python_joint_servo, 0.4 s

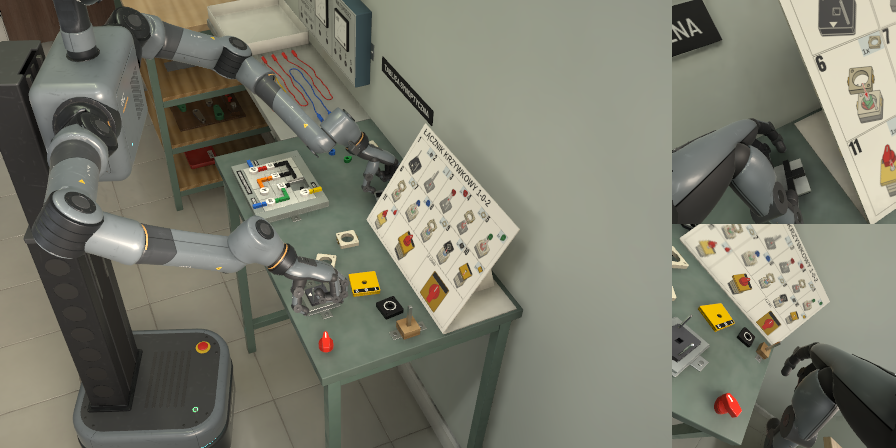R joints 42 101 -76 121 17 -34 66, 541 -402 143, 17 -31 -93, 97 22 10, 39, tips 17 8 116, 27 84 117, 6 44 75, -13 40 67. L joints 53 37 -72 73 30 -45 93, 714 99 33, 8 -32 -95, -95 -30 3, 34, tips 17 -12 111, 27 -80 113, 6 -44 75, -13 -40 66. Torso joints 769. Camera 538 -1415 1292, 2 74 -67, 100 -4 -1
right.servo_j([0.725, 1.764, -1.332, 2.120, 0.294, -0.587, 1.153])
right.gripper.move(0.039)
right.move_thumb(0.017, 0.008, 0.116)
right.move_index(0.027, 0.084, 0.117)
right.move_middle(0.006, 0.044, 0.075)
right.move_ring(-0.013, 0.040, 0.067)
left.servo_j([0.919, 0.641, -1.259, 1.282, 0.530, -0.782, 1.618])
left.gripper.move(0.034)
left.move_thumb(0.017, -0.012, 0.111)
left.move_index(0.027, -0.080, 0.113)
left.move_middle(0.006, -0.044, 0.075)
left.move_ring(-0.013, -0.040, 0.066)
torso.move(0.769)

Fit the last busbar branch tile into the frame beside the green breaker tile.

right.move_middle(0.006, 0.044, 0.074)
right.move_ring(-0.013, 0.040, 0.066)
left.servo_j([0.910, 0.636, -1.261, 1.274, 0.516, -0.774, 1.623])
left.move_thumb(0.017, -0.011, 0.111)
left.move_middle(0.006, -0.044, 0.074)
